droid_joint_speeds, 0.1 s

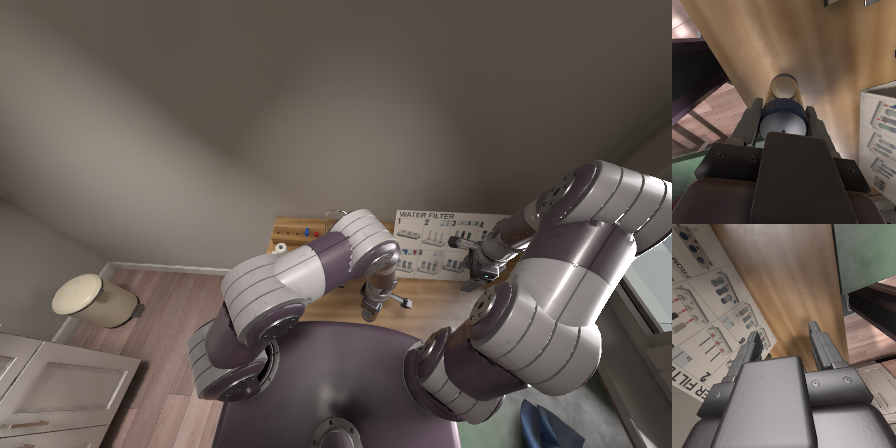R joints 33 12 35 108 0 25 69, 329 -366 280, 0 0 -100, -98 22 0, 68. L joints -54 38 40 89 0 12 114, 270 -102 136, 1 -1 -100, 86 -50 1, 58. Torso joints 871. Base. Camera 15 1 938, 59 4 -81, 7 -100 0

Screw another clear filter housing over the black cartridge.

[0.01, 0.00, 0.00, 0.00, 0.00, 0.00, -0.01, 0.28, 0.51, -0.55, 0.03, 0.48, -0.01, 0.04, -0.50, 0.49, 0.000, 0.000, 0.000, 0.00]
